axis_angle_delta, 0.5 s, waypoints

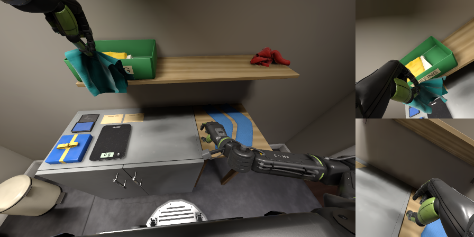R 416 -152 910, 45 22 -86, 89 0 46, 17, tips 15 24 124, 15 69 125, 6 43 74, -10 40 66, -21 39 60. L 448 190 1271, 20 0 -98, -98 -1 -20, 0, tips 15 -40 122, 17 -55 123, 7 -45 63, -10 -43 56, -22 -42 51. Base. Camera 100 -6 1380, 67 -5 -74, -8 -100 0

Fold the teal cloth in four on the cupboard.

right position: 0.0 0.0 0.0; thumb: 0.0 0.0 0.0; index: 0.0 0.0 0.0; middle: 0.0 0.0 -0.1; ring: 0.0 0.0 -0.1; little: 0.0 0.0 0.0
left position: -1.0 -2.9 -8.9; rotation: 0.00 0.95 -0.30 1.6; thumb: 0.1 -0.5 -0.2; index: 0.1 0.5 -0.2; middle: 0.0 0.0 0.0; ring: 0.0 0.0 0.0; little: 0.1 0.1 0.1
base: 0.0 0.0 0.0
